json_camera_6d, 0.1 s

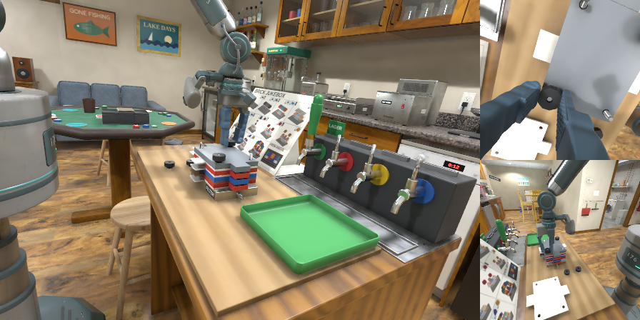R -41 -55 737, -11 94 31, -84 8 -53, 28. Camera 295, 10 -95 -30
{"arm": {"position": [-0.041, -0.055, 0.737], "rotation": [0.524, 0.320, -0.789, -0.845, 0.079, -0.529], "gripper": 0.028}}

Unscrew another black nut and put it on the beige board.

{"arm": {"position": [-0.036, -0.053, 0.732], "rotation": [0.878, 0.222, -0.424, -0.469, 0.222, -0.855], "gripper": 0.001}}
